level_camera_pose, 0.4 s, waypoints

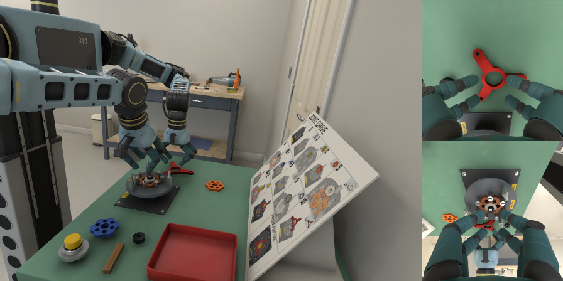R -149 284 581, 7 91 41, -98 0 18, 22, tips 19 -19 131, 19 19 131, -19 18 131, -19 -18 131. L -93 374 762, 0 100 0, 98 0 -19, 39, tips 18 27 112, 19 -27 112, -19 -27 112, -19 28 112. Base. Camera 403, 3 34 94, 100 -9 0
R463571395507591541402500518022t500500500i500500500m500500500r500500500 L477593440500600500598500481039t500500500i500500500m500500500r500500500 B500500500

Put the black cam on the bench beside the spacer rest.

R465577404509588546402500519022m500501500r500499500 L477593440499600500598501482038t500500499
